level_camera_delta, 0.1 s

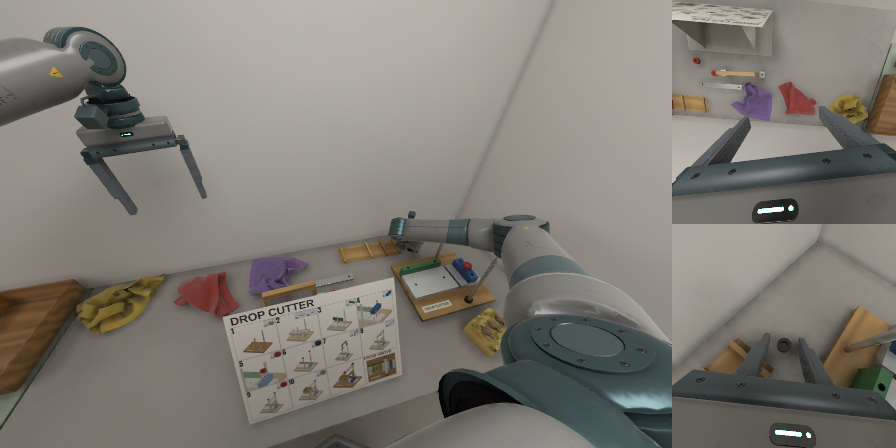R 337 731 707, 43 79 44, 71 0 -70, 51. L -379 285 423, 0 100 0, -89 0 -46, 128. Base. Camera 1570, 0 65 76, 100 0 0

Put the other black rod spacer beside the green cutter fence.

R500500500500500500460 L500500500 B500500500
